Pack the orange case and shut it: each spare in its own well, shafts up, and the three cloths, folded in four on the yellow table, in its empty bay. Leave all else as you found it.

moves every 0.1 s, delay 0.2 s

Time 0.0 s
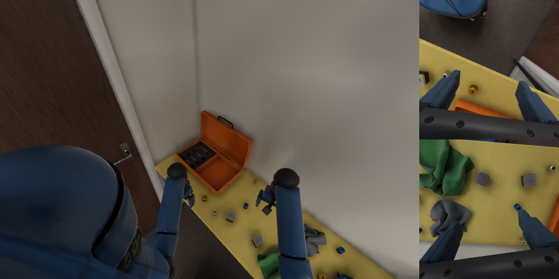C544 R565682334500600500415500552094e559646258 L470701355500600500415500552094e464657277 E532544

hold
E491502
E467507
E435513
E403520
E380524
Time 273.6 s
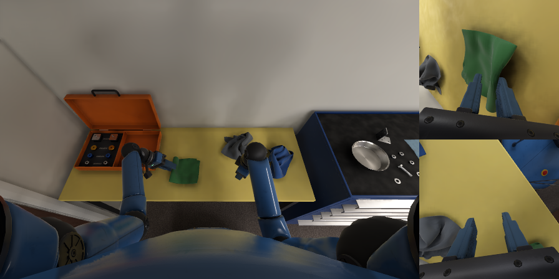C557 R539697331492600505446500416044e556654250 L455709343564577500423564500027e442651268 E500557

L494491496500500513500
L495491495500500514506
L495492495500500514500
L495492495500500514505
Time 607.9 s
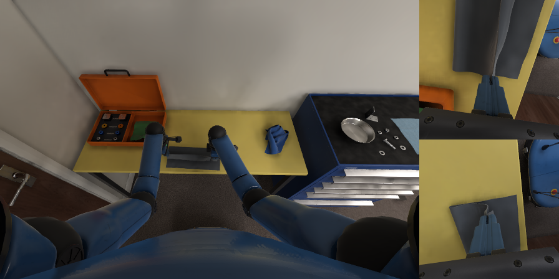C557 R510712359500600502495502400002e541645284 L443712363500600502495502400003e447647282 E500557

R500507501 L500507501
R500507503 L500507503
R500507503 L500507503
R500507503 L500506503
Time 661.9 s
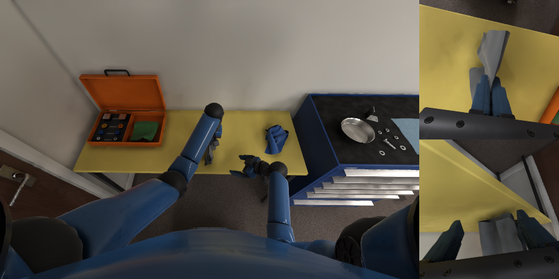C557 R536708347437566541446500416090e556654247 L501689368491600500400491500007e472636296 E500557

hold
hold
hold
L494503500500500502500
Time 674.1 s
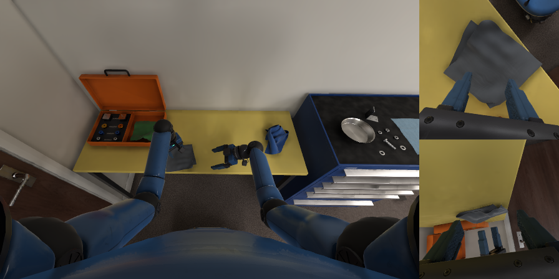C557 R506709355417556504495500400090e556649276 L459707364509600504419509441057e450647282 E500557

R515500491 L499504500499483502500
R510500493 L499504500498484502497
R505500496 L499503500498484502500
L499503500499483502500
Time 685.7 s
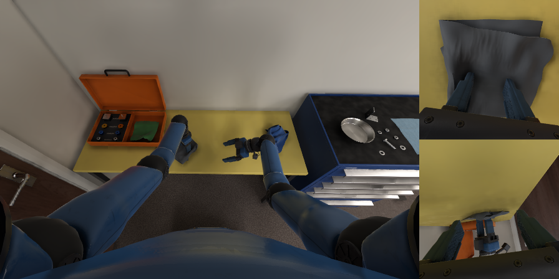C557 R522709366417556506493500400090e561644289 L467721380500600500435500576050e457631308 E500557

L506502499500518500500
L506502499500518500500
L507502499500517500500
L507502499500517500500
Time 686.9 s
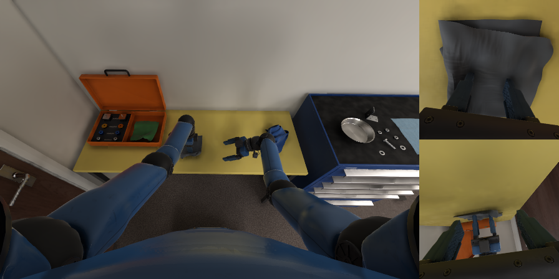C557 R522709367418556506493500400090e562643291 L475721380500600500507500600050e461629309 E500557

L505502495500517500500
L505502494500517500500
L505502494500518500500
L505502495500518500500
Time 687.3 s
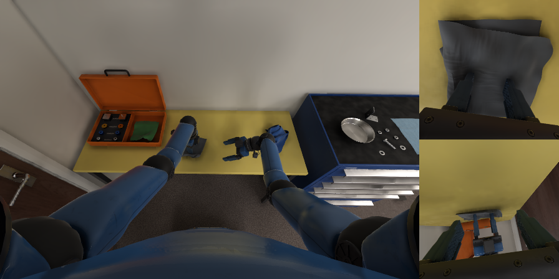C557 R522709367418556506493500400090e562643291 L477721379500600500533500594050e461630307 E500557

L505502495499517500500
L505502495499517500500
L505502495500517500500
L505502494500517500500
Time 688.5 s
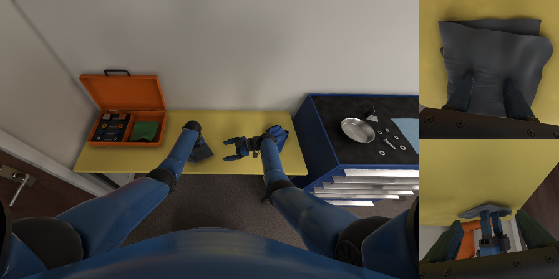C557 R522709367418556506493500400090e562643291 L482721371500600500591500542050e463637299 E500557

L500502485500517500500
L500502486499517500500
L500502487499516500500
L500502488499514500500
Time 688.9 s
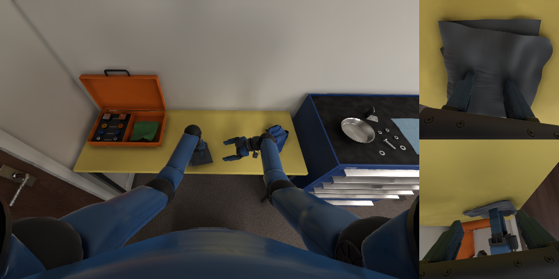C557 R522709367418556506493500400090e562643291 L483721366500600501598500518050e461641292 E500557

L500502492500509500500
hold
L500502498
hold
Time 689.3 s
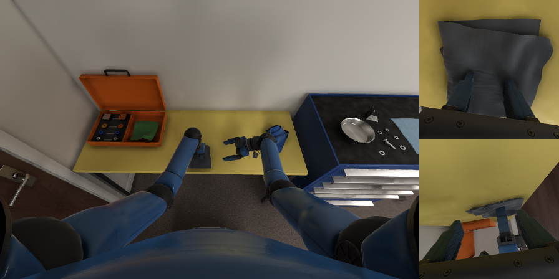C557 R522709367418556506493500400090e562643291 L483721362500600501600500501050e461644288 E500557

L500501499
L500495499
L500487499
L501481500
L501480502
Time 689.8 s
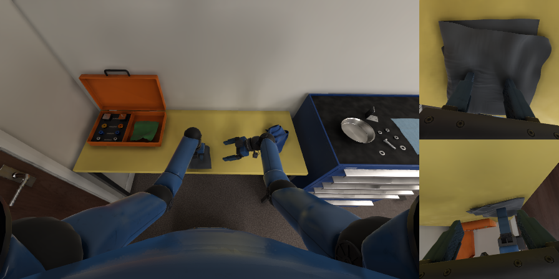C557 R522709367418556506493500400090e562643291 L483720362500600501600500501050e461644287 E500557

L502482502
L502486502
L501492502
L500497501
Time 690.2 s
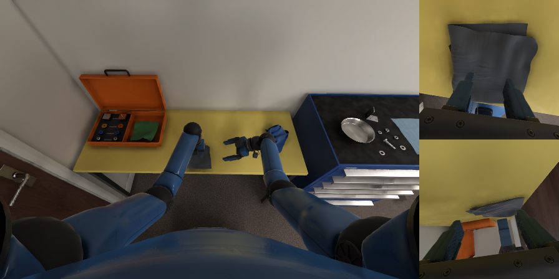C557 R522709367418556506493500400090e562643291 L484711363500600501600500501050e460644286 E500557

hold
hold
L500505500
L501510500
L501513500
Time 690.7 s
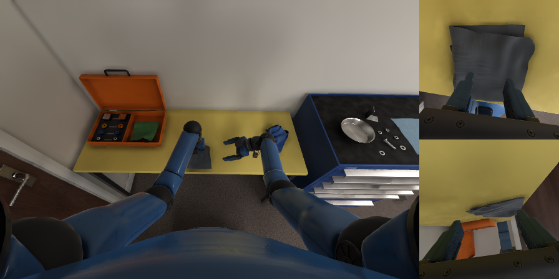C557 R522709367418556506493500400090e562643291 L484710363500600501600500501050e461644286 E500557

L501513500
L501512500
L500509500
L500505499
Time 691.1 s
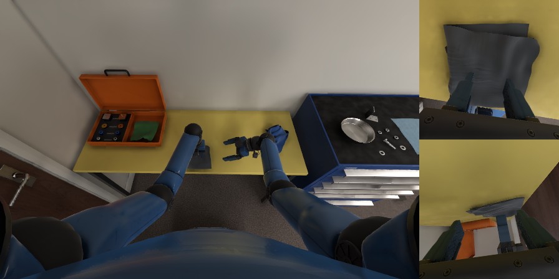C557 R522709367418556506493500400090e562643291 L484715363500600500600500501050e461644287 E500557

hold
hold
hold
L500503500
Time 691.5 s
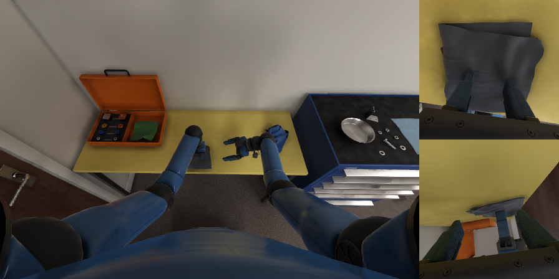C557 R522709367418556506493500400090e562643291 L484718363500600500600500501050e461643288 E500557

L500507500
L500508500
L500507500
L500504500
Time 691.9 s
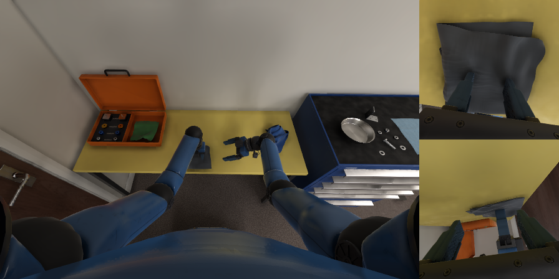C557 R522709367418556506493500400090e562643291 L484720363500600501600500501050e461643288 E500557

hold
hold
hold
L500502494
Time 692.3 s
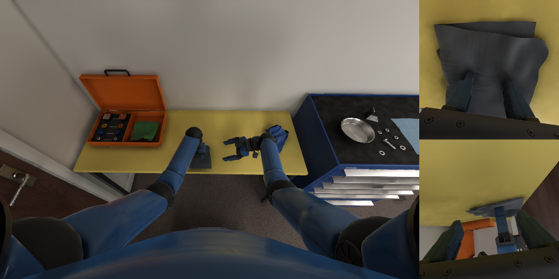C557 R522709367418556506493500400090e562643291 L484721363500600501600500501050e461643289 E500557

L499502488499501500500
L499502484
L500502483500501500500
L500502483500501500500
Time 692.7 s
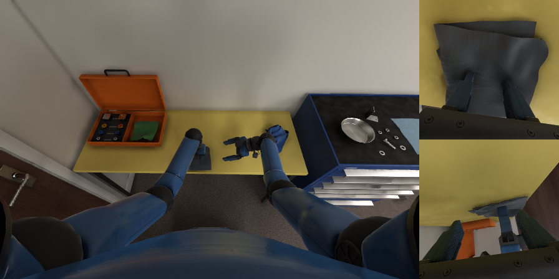C557 R522709367418556506493500400090e561643291 L484721360500600500600500500050e461644286 E500557

L499502484499501500500
L499502485499501500500
L499502484499501500500
L500502484499501500500
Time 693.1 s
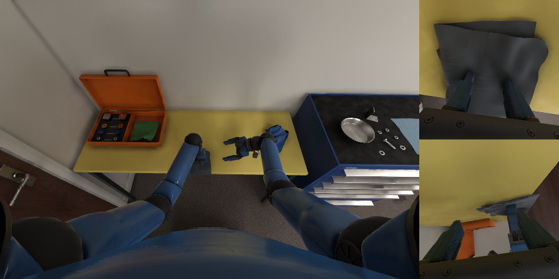C557 R522709367418556506493500400090e562643291 L484721354500600501600500499050e459647280 E500557

L500502486
L500502491500501500500
hold
hold
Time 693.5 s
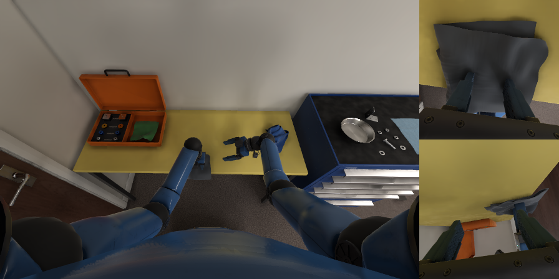C557 R522709367418556506493500400090e562643291 L484721348500600500600500498050e458649274 E500557

L499502499499500500500
hold
L499500499
L500494499
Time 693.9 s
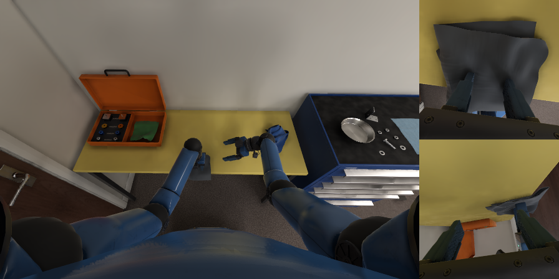C557 R522709367418556506493500400090e562643291 L484721348500600500600500497050e458650273 E500557

L500487499500499500503
L500482498501496500500
L500483496503492499505
L500487495505488498500
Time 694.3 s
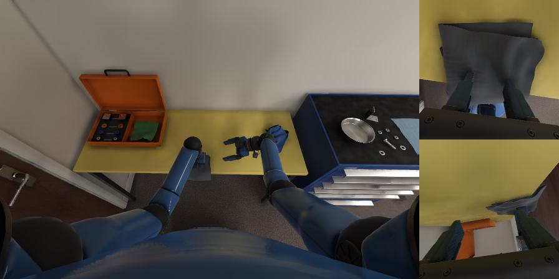C557 R522709367418556506493500400090e562643291 L484717348500600501600500499050e458650273 E500557

L500491494505485497509
L500494494506484497500
L500494493506484498503
L500493494506483498500
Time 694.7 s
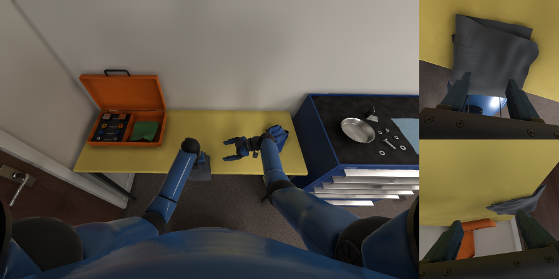C557 R522709367418556506493500400090e562643291 L484712345503600508598496518059e456651267 E500557

L500493494506483497503
L500494493506484497500
L500494493506484498503
L500493493506483498500
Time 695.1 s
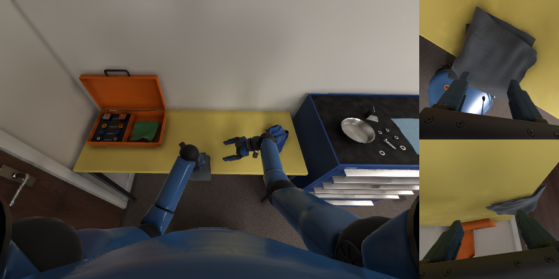C557 R522709367418556506493500400090e562643291 L484709343503598518590489542065e453653259 E500557

L500494494507484497503
L499497493507485496500
L500499493508486494500
L501501493509487493500
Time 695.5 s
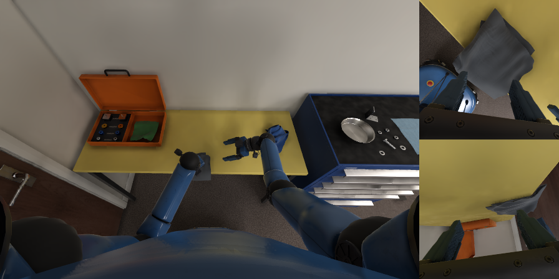C557 R522709367418556506493500400090e562643291 L484706340501596529576480561071e450654251 E500557

L501502492510487492505
L500503491510488492500
L500504492510488492500
L500504492510488492500
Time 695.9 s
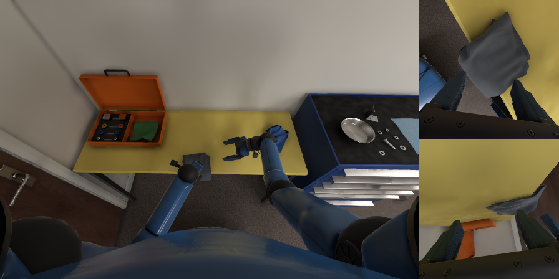C557 R522709367418556506493500400090e562643291 L485707336504590543559463572076e446653242 E500557

L500503492510487492504
L500503492510487492500
L500504492510488492500
L499503491510488492500
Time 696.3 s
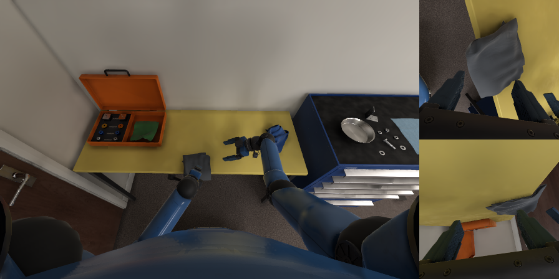C557 R522709367418556506493500400090e562643291 L485709333505582557539446574080e440652233 E500557

L499503491510488492505
L499504492511488492500
L499505493511488492500
L499508496513491493500
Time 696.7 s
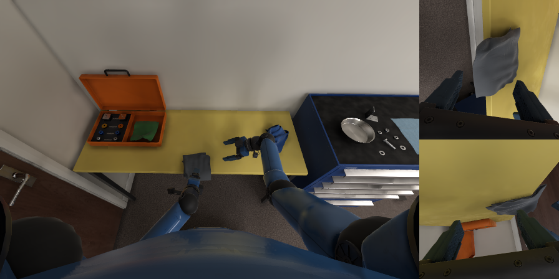C557 R522709367418556506493500400090e562643291 L484710329503572570518431570085e433650229 E500557

L500511498515495495500
L500513499516497495500
L500513500515497496500
L501513502512498497500
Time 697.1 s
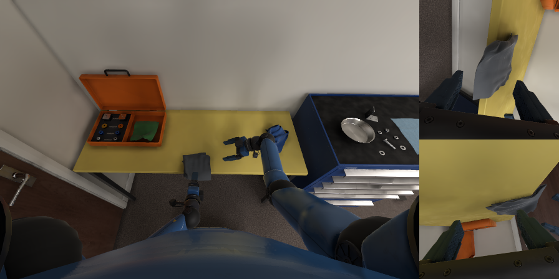C557 R522709367418556506493500400090e562643291 L484714327500558582505418558085e429650230 E500557

L501513503509500499500
L499513503507500500500
L500511502506500500500
L500507501
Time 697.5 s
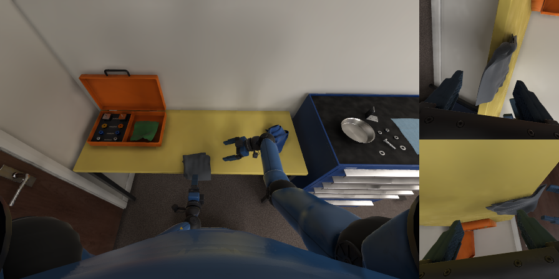C557 R522709367418556506493500400090e562643291 L484721328500540592501408540085e431651235 E500557

hold
hold
hold
L500500507
L501500515
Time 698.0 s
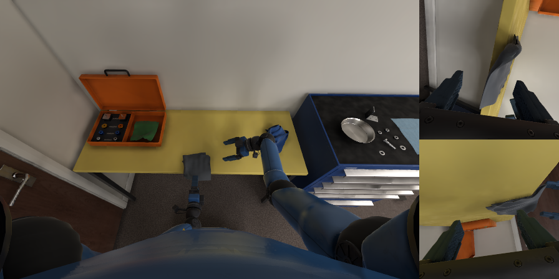C557 R522709367418556506493500400090e562643291 L484723329500536593501407536085e434652237 E500557

L501500519
L500501519
L500501519
L500500519
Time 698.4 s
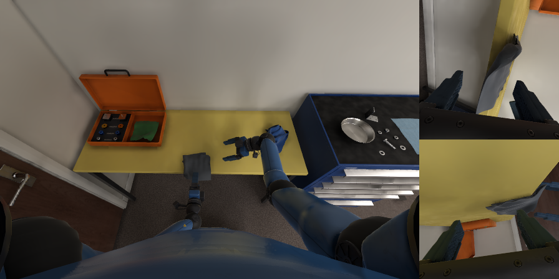C557 R522709367418556506493500400090e562643291 L484723334500536593501407536085e437652238 E500557

L500500517500500499500
L501500514500500499488
L500497507
L500494500500500500475
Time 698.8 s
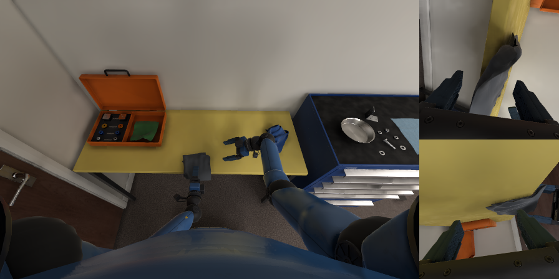C557 R522709367418556506493500400090e562643291 L484724343500536593500407536085e442653241 E500557

L500494497
L500495497500500500462
L500496497
L500497497500500500460
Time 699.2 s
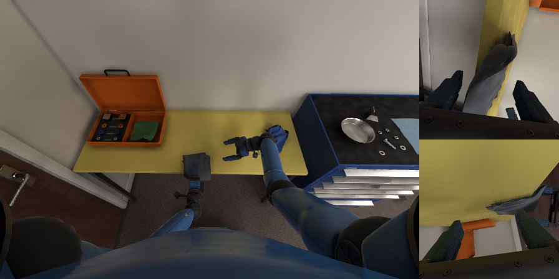C557 R522709367418556506493500400090e562643291 L484722344500536593500407536085e442653240 E500557

L500498497500500500464
L500499498500500500466
L500499497
L500499497500500500484
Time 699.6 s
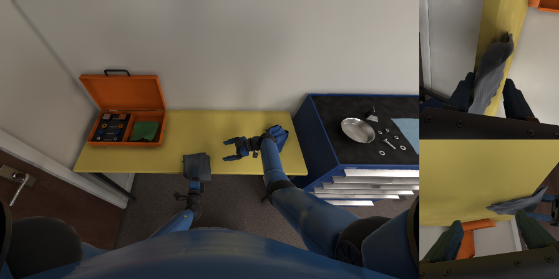C557 R522709367418556506493500400090e562643291 L484721343500536593500407536042e441653239 E500557

L500500497
L500500498
hold
L500500499
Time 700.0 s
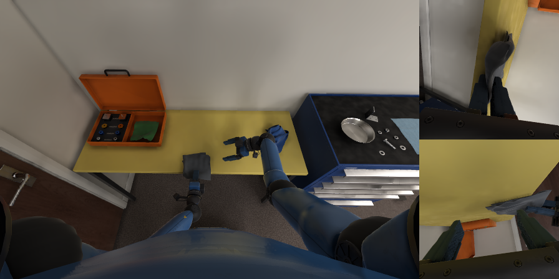C557 R522709367418556506493500400090e562643291 L485720341500537593500407537012e440653239 E500557

L500500499500500500488
hold
hold
hold
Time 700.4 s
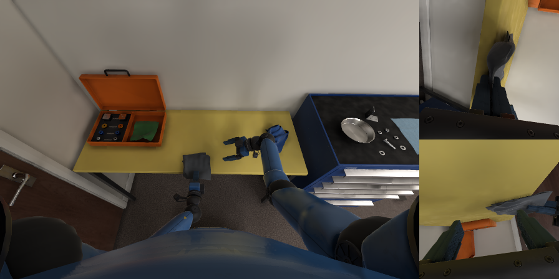C557 R522709367418556506493500400090e562643291 L485720341500537593500407537007e440653239 E500557

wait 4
L499495503495499500500
L499490506490499500500
L500487507487500500500
L500486507486500500500
L501485509486500500500
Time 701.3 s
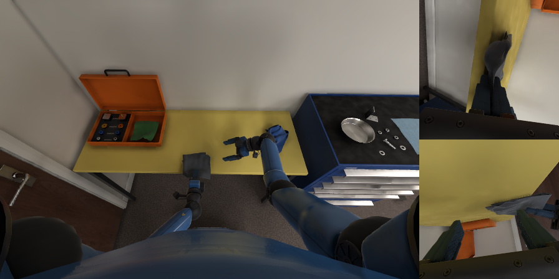C557 R522709367418556506493500400090e562643291 L484718342500543590500410543007e439653237 E500557

L501485510485500500500
L501485511485500501500
L501485512486501501500
L501485513487501500500
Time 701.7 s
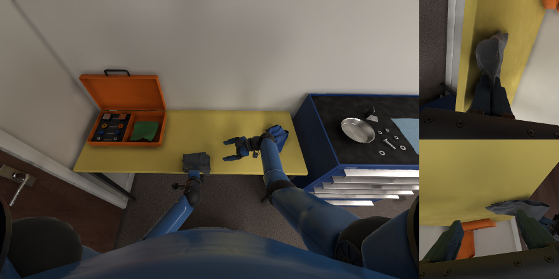C557 R522709367418556506493500400090e562643291 L484712346500562579499421562007e441653237 E500557

L500485513487500500500
L500484514487500500500
L500484514487500500500
L500485514487500500500
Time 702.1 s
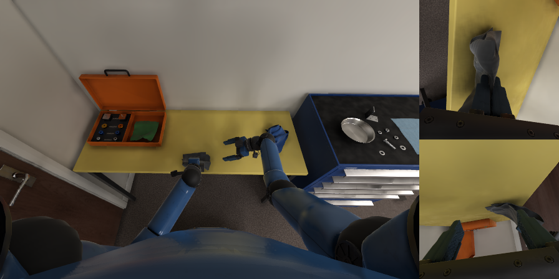C557 R522709367418556506493500400090e562643291 L484706351500575566500434575007e446654244 E500557

L500486515487500500500
L500487516488500500500
L500488517488500501500
L500489518488500501500
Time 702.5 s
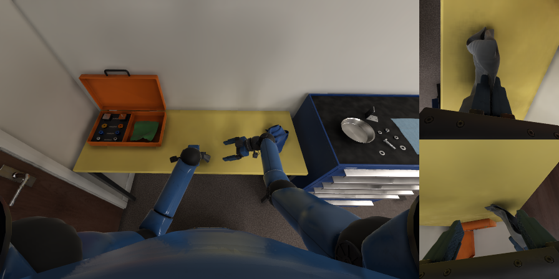C557 R522709367418556506493500400090e562643291 L484699358500588548500452588007e453653257 E500557

L500489518489499500500
L500489518489500500500
L500490518488500500500
L500491519488500500500
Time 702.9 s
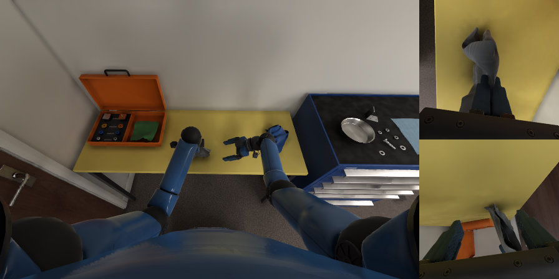C557 R522709367418556506493500400090e562643291 L485694366500595532500468595007e458650273 E500557

L500492519489500500500
L500494520491500500500
L500496520492500500500
L500498517493500500500
